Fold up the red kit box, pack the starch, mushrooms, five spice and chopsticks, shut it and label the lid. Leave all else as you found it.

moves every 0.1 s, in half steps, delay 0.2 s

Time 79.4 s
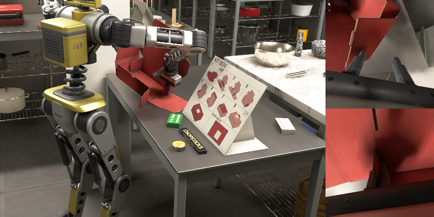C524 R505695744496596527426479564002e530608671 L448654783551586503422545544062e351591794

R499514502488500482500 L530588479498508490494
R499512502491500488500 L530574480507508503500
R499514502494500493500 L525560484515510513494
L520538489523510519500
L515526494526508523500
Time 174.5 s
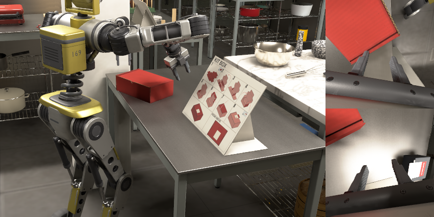C524 R530666728539587530575451544046e531593648 L449668778502600495400502493039e380628795

R595530486510524473500 L520488491496464509500e530470505
R590534483506524474493 L520486491496464509490e530466505
R583540484504524472500 L520486491496464509500e529476501
R571542487504522474500 L520486491496466509490e529480499
R542526494502512483500 L521486493496466507500e528484497
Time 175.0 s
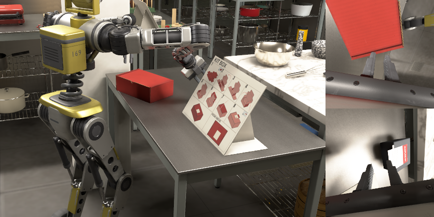C524 R556674724565572525568431523031e532600649 L455665776497600491409493460020e388621796

R512510497501504494500 L520486491496464507491e526482498
R500500500 L520486489496464509500
L520486491496466509500
L513492495497480505500
R498500500 L504498499
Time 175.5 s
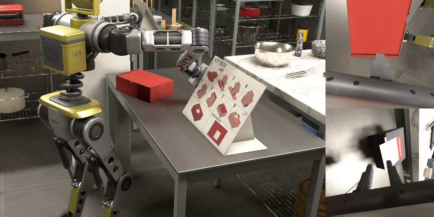C524 R563678723573565521562424517031e532603652 L460661773492599485427484433000e395618795

hold
hold
R518508508
R536514514
R547512516
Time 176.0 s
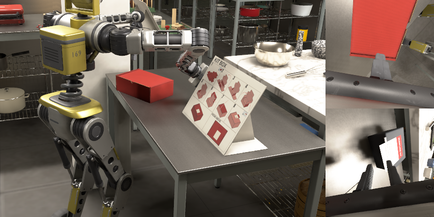C524 R563678723573565521563424517031e532603653 L461660773492598484431483429000e396618795

R544502514
R529486510
R511474504
R502478501
hold
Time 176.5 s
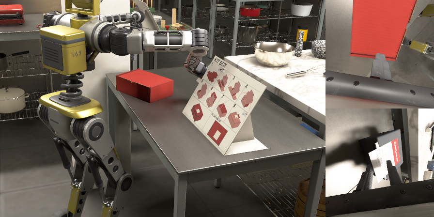C524 R573679726573565520563424517031e532603654 L461660773492598484431483430000e396618795

hold
R500500500500500500469
hold
hold
hold
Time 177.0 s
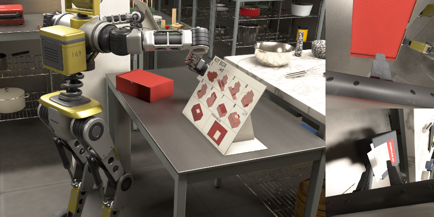C524 R572677726573565520563424517011e532603654 L461660773492598484431483430000e396618795

R504500501
R509480502
R511454504e499476488
R514438505501500498500e498468484
R511440504e497468488
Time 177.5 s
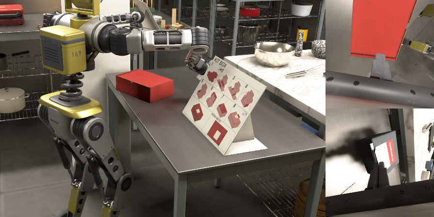C524 R573673726573565520563424517000e532600652 L461660773492598484431483430000e396617795

R511440502
R509442502
R504464501
hold
hold
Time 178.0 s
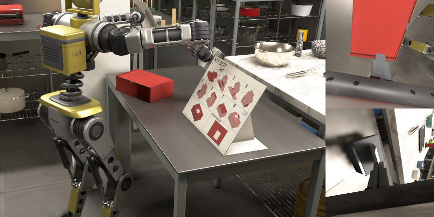C524 R576657727573565521562424517000e531594649 L461660773492598484431483430000e396617795

hold
R458490512500492500500
R416480526501486498500
R394480531501482498500
R392490532500482500500e498490525
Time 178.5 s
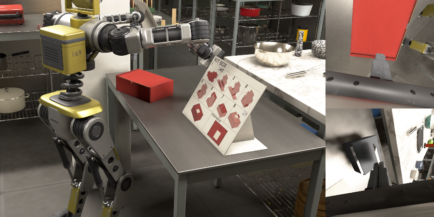C524 R570656729573565524562424519000e531593649 L462660773492598484431483430000e396617795

R392496532500482500500e498488533
R392498530500482500500e496488542
R392500530500482500500e495490547
R394498529500484500500
R392498530500484500500
